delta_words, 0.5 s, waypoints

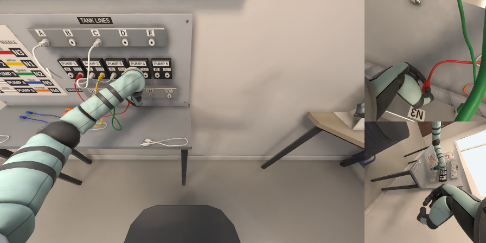R 442 219 202, 12 88 45, -97 0 26, 0, tips 15 30 91, 16 48 92, 5 36 62. L -274 414 485, -77 44 45, -50 -87 0, 4, tips 14 -27 91, 15 -49 92, 5 -38 53. Base. Head 0 43. Camera 1371, 0 76 64, 100 0 0

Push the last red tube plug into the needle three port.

R right 0 tipaway 0 open 1t500500500i500500500m500500499 L left 2 tipaway 0 close 4t501494497i501505497m500500500 B500500500
